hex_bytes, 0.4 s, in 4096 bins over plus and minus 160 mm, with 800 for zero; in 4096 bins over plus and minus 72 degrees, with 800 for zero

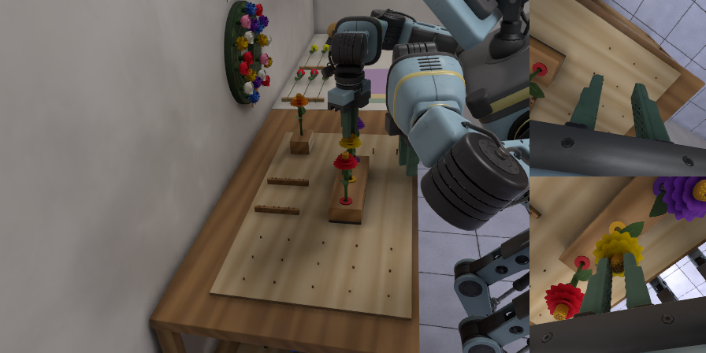R 157 544 1057, 0 100 1, 71 0 70, 14. L 235 503 808, 0 100 1, 9 1 -100, 32. Base. Camera 1545, -5 53 85, 99 10 0

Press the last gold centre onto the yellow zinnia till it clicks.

7FF7FB7F88067FF800B1B800800800800800800B65800800800
